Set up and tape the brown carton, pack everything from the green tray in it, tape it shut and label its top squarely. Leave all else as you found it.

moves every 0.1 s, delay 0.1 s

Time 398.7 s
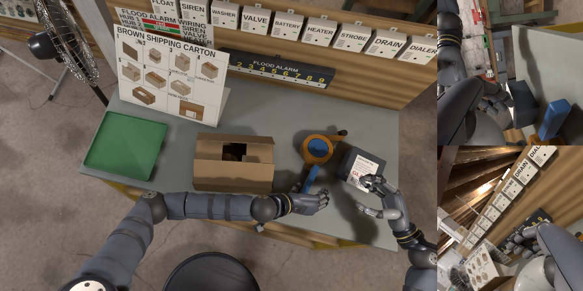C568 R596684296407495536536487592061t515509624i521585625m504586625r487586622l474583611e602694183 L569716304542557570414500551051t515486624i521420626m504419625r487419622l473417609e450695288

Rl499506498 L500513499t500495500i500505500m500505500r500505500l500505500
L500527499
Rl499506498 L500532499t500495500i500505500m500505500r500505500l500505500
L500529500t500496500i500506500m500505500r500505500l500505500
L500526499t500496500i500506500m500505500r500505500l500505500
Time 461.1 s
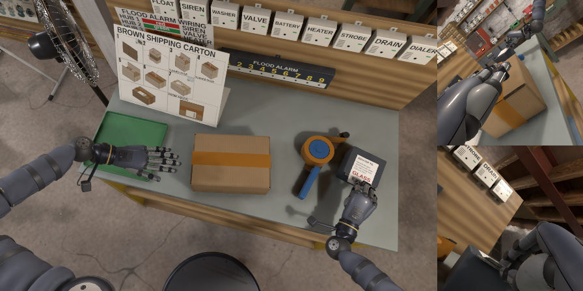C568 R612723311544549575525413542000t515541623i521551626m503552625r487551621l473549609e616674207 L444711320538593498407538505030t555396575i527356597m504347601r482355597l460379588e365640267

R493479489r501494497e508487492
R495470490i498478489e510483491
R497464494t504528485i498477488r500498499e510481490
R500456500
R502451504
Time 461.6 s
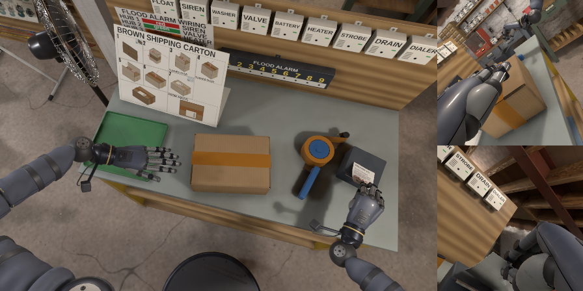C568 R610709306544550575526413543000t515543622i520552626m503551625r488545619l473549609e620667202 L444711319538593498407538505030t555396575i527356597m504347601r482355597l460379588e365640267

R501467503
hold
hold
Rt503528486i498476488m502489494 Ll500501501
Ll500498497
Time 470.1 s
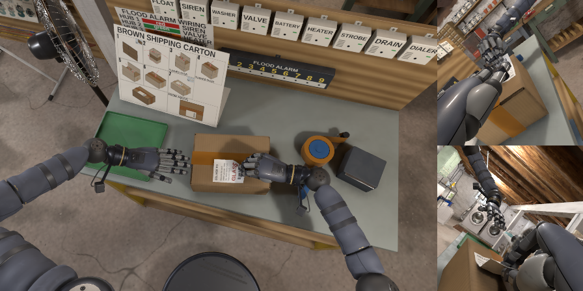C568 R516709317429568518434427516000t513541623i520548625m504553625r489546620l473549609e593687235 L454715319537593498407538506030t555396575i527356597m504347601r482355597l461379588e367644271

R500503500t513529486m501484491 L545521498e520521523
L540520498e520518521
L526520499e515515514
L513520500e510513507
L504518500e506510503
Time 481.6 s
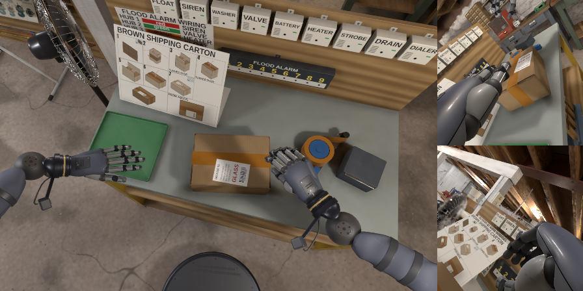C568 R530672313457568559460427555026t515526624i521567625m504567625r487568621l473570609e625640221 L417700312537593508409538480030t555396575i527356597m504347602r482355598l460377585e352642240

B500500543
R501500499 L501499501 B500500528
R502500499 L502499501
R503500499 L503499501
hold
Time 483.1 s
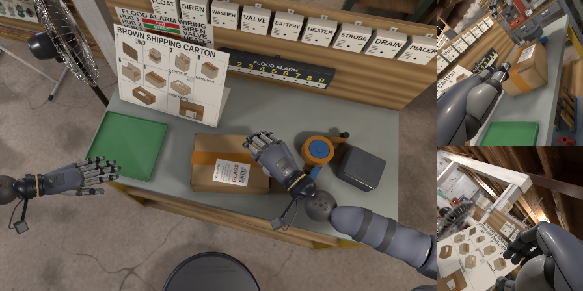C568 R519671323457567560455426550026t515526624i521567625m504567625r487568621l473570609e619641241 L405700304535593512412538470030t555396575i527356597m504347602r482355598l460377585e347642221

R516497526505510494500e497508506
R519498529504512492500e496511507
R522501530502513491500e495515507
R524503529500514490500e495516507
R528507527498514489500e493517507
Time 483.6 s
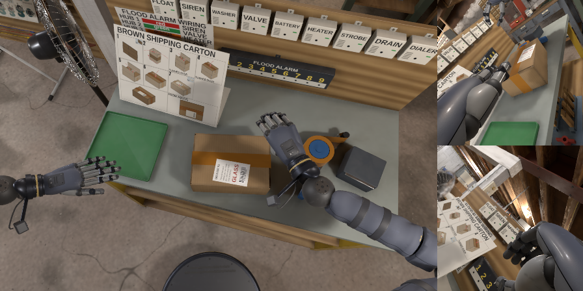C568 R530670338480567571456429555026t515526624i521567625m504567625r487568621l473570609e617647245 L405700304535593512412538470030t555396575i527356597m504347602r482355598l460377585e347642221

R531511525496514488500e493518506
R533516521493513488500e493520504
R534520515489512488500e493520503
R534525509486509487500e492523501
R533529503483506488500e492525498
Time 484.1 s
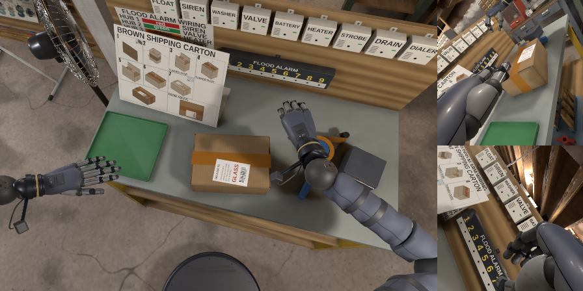C568 R549679349513578561457448574026t515526624i521567625m504567625r487568621l473570609e614657247 L405700304535593512412538470030t555396575i527356597m504347602r482355598l460377585e347642221

R532532497481503490500e492524496
R529534490479500492500e492524494
R526535484479496494500e492524492
R522534480479492496500e492523490
R519531476480489499500e492522489
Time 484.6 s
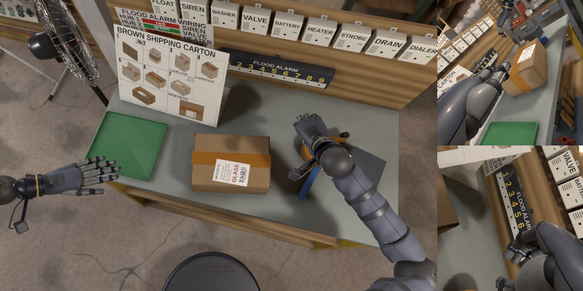C568 R566698343526592529451486586026t515526624i521567625m504567625r487568621l473570609e610670244 L405700304535593512412538470030t555396575i527356597m504347602r482355598l460377585e347642221

R516528474482488501500e493521487
R514525473485487503500e493519486
R511521473487486506500e493517486
R510518474490486507500e494515486
R508514476493487507500e495513487
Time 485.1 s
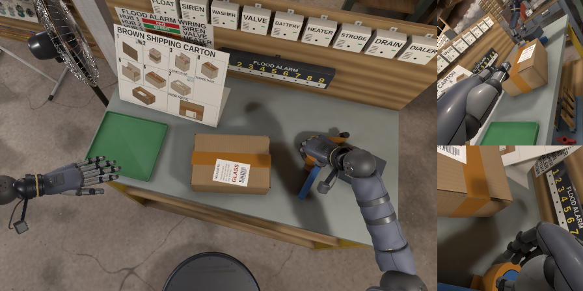C568 R573712328515599506431506573026t515526624i521567625m504567625r487568621l473570609e606681237 L405700304535593512412538470030t555396575i527356597m504347602r482355598l460377585e347642221

R507511478495488507500e495511488
R506508481496489507500e496509489
R505506484498491507500e496507491
R504504488499494505500e497505493
R503503492499496503500e498503495
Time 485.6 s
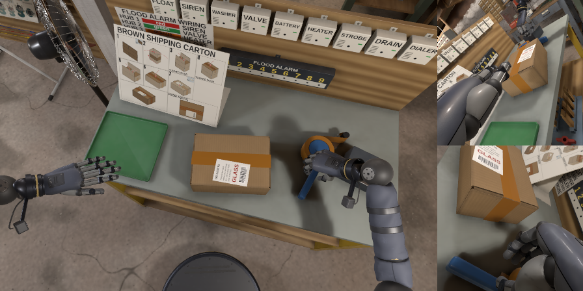C568 R576717317501600502418500557026t515526624i521567625m504567625r487568621l473570609e603687230 L405700304535593512412538470030t555396575i527356597m504347602r482355598l460377585e347642221

R501502496499498502500
R500501498
R500500500500500500500
hold
hold
R501507499500499500500t500495500i500505500m500505500r500505500l500505500
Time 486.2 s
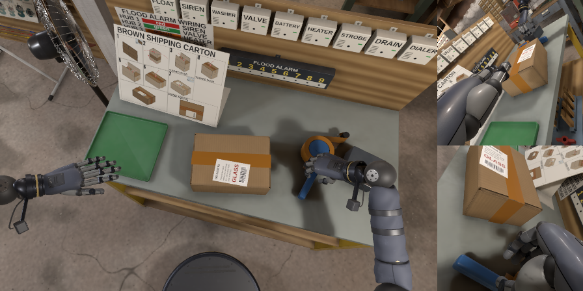C568 R576718316498600501416498555026t515526624i521567625m504567625r487568621l473570609e603688228 L405700304535593512412538470030t555396575i527356597m504347602r482355598l460377585e347642221

R501514499t500491500i500509500m500509500r500509500l500509500
R500518499
R501520500
R501522500
R500523500
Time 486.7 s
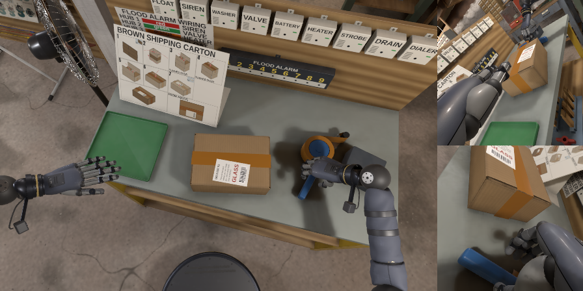C568 R577726315498600501416498554043t515518624i521576625m504576625r487576621l472579609e601690227 L405700304535593512412538470030t555396575i527356597m504347602r482355598l460377585e347642221

R499521499
R500517499
R500509500
hold
hold
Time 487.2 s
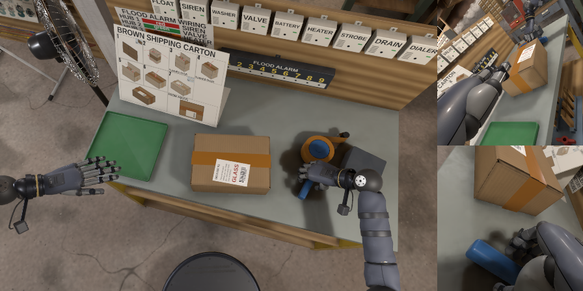C568 R576735315498600501416498554044t515517624i521576625m504576625r487577621l472579609e599693226 L405700304535593512412538470030t555396575i527356597m504347602r482355598l460377585e347642221

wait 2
Rt500504500i500496500m500497500r500496500l500497500
Rt500505500i500495500m500496500r500495500l500496500
Ri500495500m500496500r500495500l500496500
Rt500504500i500495500m500496500r500495500l500496500
R500501500t500503500i500495500m500496500r500495500l500496500
Rt500503500i500495500m500496500r500495500l500495500
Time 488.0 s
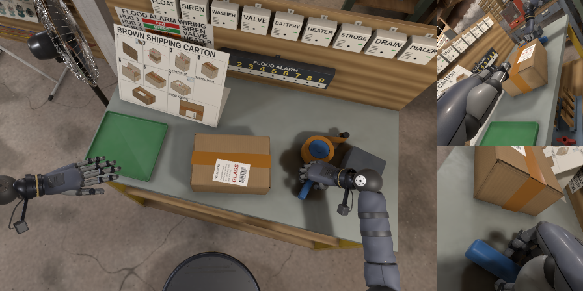C568 R576735315498600501416498554034t515522624i521571625m504572625r487571621l472574609e599693226 L405700304535593512412538470030t555396575i527356597m504347602r482355598l460377585e347642221

R500500500t500503500i500495500m500496500r500495500l500495500
Rt500504500i500495500m500496500r500495500l500495500
Ri500495500m500496500r500495500l500495500
Rt500504500i501500500m500496500r500495500l500495500
Rt500504500i500501500m500496500r500498500l500494500
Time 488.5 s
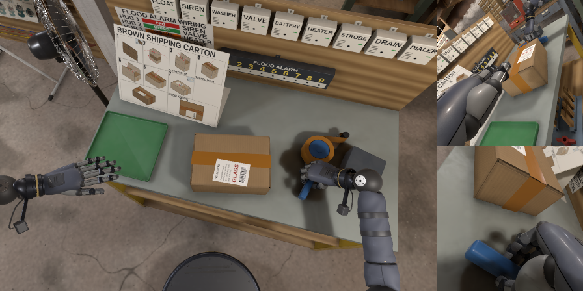C568 R576735315498600501416498554022t515527624i521563626m504565625r487563622l472567609e599693226 L405700304535593512412538470030t555396575i527356597m504347602r482355598l460377585e347642221

Rt500499500m500496501r500501500l500494500
Rm500498500r500500499l500494500
Rt501514496i500492498m500498499r500497499l501498500
Rt503530489i499485495m500495497l501500500
Rt504539483i499481492m501492495r501496499
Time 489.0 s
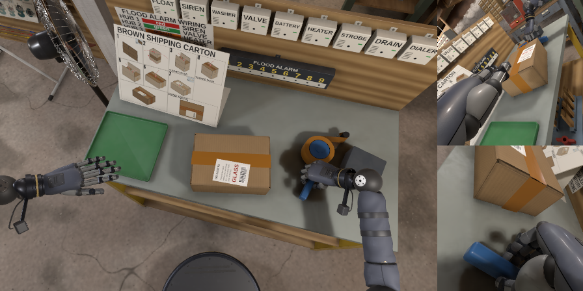C568 R576735315499600501416498554020t515527624i521562625m504561625r487562621l472560610e599693227 L405700304535593512412538470030t555396575i527356597m504347602r482355598l460377585e347642221

Rt503536484m501490495r501495498l500497499
Ri500481492r501494498l500495498
hold
R500501500l501496499
Rm500490496l501498500
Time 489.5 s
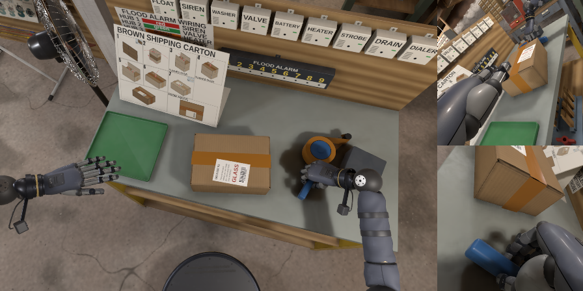C568 R576735315499600501416498554016t517530624i522561625m504561624r488561621l472559609e599693227 L405700304535593512412538470030t555396575i527356597m504347602r482355598l460377585e347642221

hold
R501501501
R504501506
R507501512500501500500
R509501517500503500500
R508501519500504500500
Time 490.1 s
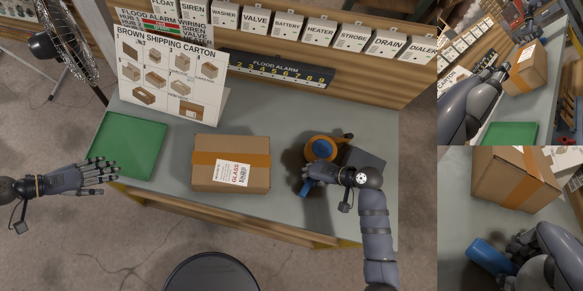C568 R578735318499600501416498554016t517531624i522561625m504561625r488560621l473558609e598692229 L405700304536593512412538470030t555396575i527356597m504347602r482355598l460377585e347642221

R507501520500504500500
R507501521500505500500
R506501523500507500500
R505501524500508500500
R503501524501509500500t500535484i498480492
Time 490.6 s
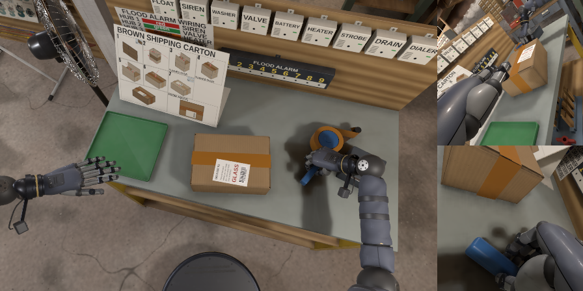C568 R582735329499600501421499562016t518531624i522562625m504561625r488560621l473558609e596691239 L405700304535593512412538470030t555396575i527356597m504347602r482355598l460377585e347642221

R502501524501511500500
R500501525500512500500
R499501526500513500500
R498501526500514500500t499535484
R497501526501515500500
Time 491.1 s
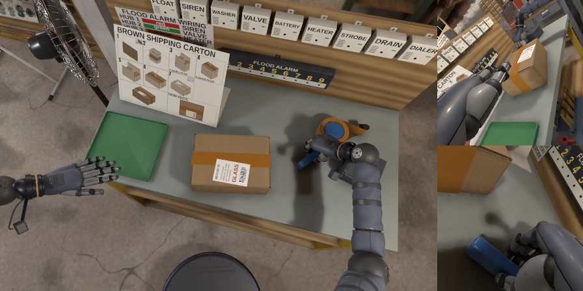C568 R582735342499600501436498577016t518531624i521562625m504561625r488560621l473557609e591691248 L405700304535593512412538470030t555396575i527356597m504347602r482355598l460377585e347642221

R495501526501517500500
R495501525500517500500
R494501525500518500500
R494501526500518499500
R494501526501518499500t498535484
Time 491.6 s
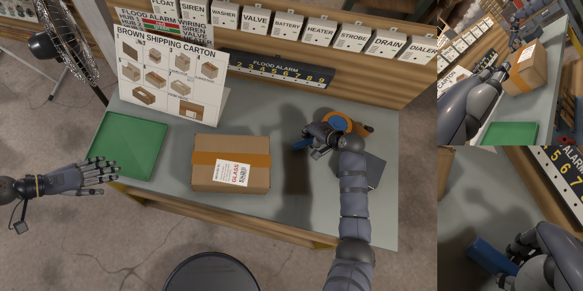C568 R580735356499600501463499593016t517531624i521562625m504561625r488560621l473557609e585691256 L405700304535593512412538470030t555396575i527356597m504347602r482355598l460377585e347642221

R495501525501519500500
R496501524500519500500
R496501524500518500500
R497501522500518500500
R498501521500518499500
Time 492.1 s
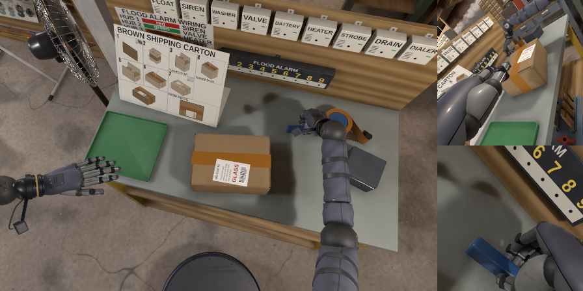C568 R577735370499600501498499600016t517531624i521562625m504561625r488560621l473558609e575690266 L405700304535593512412538470030t555396575i527356597m504347602r482355598l460377585e347642221

R499501520501516499500
R499501518501515500500
R500501516500514500500
R501501513500512499500
R501501508
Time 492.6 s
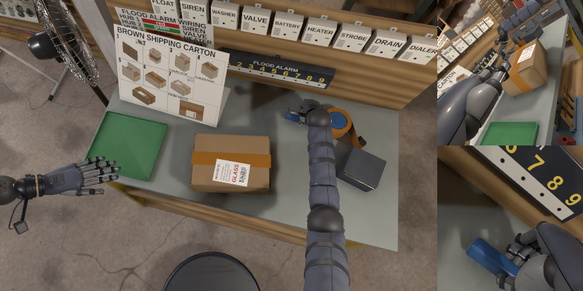C568 R577735380500600501528499596016t517531624i521562625m504561625r488560621l472558609e566684276 L405700304535593512412538470030t555396575i527356597m504347602r482355598l460377585e347642221

R500501503500502500500t498534485m501492497
R501501500
hold
Rt498526490i499484494m500493497l501500500
Rt499509497i500494498m500498499r500499500l501500500
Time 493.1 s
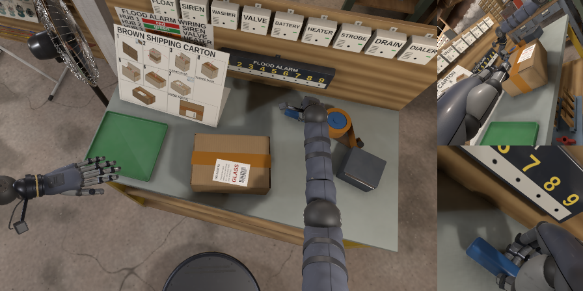C568 R577735382501600501534498594016t517530624i521562625m504561625r488560621l473558609e564682279 L405700304535593512412538470030t555396575i527356597m504347602r482355598l460377585e347642221

Rt500499500i500501500m500501500r500501500l500501500
Rt500498500i500502500m500502500r500502500l500502500
Rt499497500i500503500m500503500r500504500l500503500
Rt499497500i500504500m500504500r500505500l500505500
Rt499489500i500512500m500512500r500513500l498517500
Rt499482500i500519500m500519500r500520500l499522501
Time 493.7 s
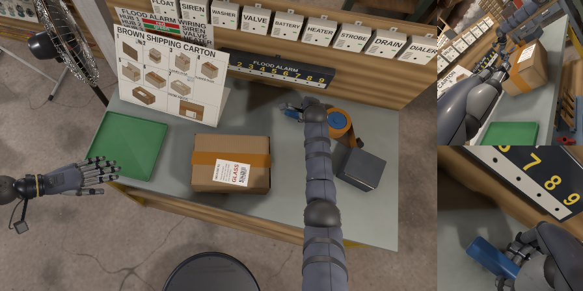C568 R577735382501600501534499594023t517527624i521565625m504564625r488564621l473561609e564682278 L405700304535593512412538470030t555396575i527356597m504347602r482355598l460377585e347642221

Rt499480500i500521500m500517501r500518501l499523500
Rm500515500r500515500l501514499
Rr500509500l502506499
hold
Rr500502500l501501500
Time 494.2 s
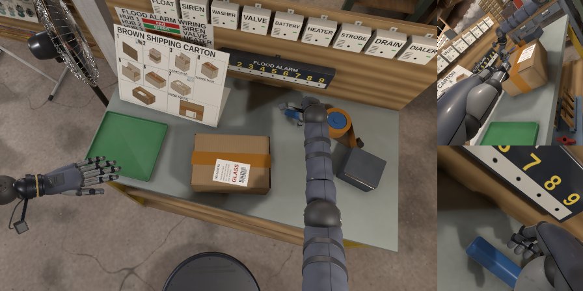C568 R577735382501600501534498594068t515505624i521589625m504588625r488588622l472589609e564682278 L405700304535593512412538470030t555396575i527356597m504347602r482355598l460377585e347642221

Rl500503499
hold
hold
R500496500
R500478500
R500459498
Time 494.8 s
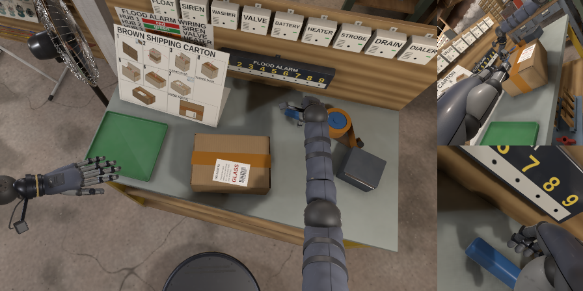C568 R577734382501600501534499594070t515504624i521589625m504589625r488590622l473590609e564682278 L405700304535593512412538470030t555396575i527356597m504347602r482355598l460377585e347642221

R497452488
R494456476
R492466465
R490476458
R489481454
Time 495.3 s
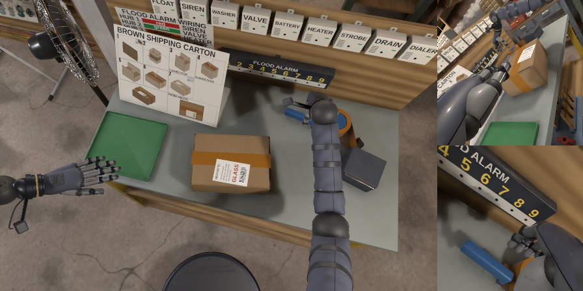C568 R574711371501600502534498594070t515504624i521589625m504589625r488590622l473590609e570687272 L405700304536593512412538470030t555396575i527356597m504347602r482355598l460377585e347642221

R488482454
R488482454
R488481454
R489481454
R489482455
